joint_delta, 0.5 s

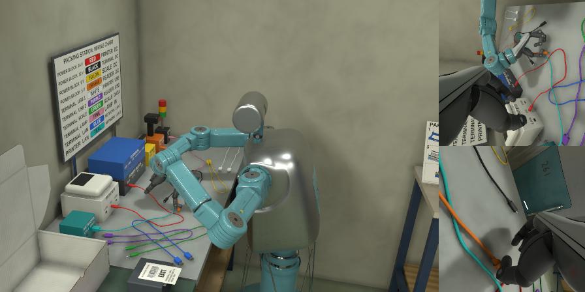R joints 106 -8 -92 66 -49 93 49, 405 114 10, -10 36 -93, -95 -31 -1, 13, tips 18 27 108, 17 66 108, 7 44 74. L joints 99 87 -48 116 122 -73 -67, 476 331 213, 58 0 -82, -1 100 -1, 17, tips 15 -25 125, 15 -69 126, 6 -43 74. Torso joints 143. Base. Camera -11 1639 974, 17 -90 -40, -98 -20 4

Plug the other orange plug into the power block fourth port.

R503469506414507538471502t501497501i500501500m500500500 L500500500500500500500499t500500500i500500500m500500500
